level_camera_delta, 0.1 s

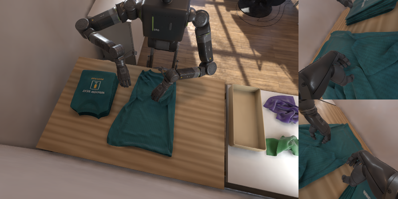R -159 917 542, -1 100 3, 28 4 -96, 40, tips 15 20 124, 21 75 125, 4 74 125, -12 75 122, -27 77 109. L 45 1033 486, 0 100 0, 81 0 59, 32, tips 15 -23 124, 21 -70 125, 4 -71 125, -12 -71 122, -27 -73 109. Base. Camera 1070, -1 92 40, 100 1 0

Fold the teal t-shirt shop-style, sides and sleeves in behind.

R500500500500500500499t500500500i500500500m500500500r500500500l500500500 L501503500500500500501t500500500i500501500m500500500r500500500l500500500 B500500500
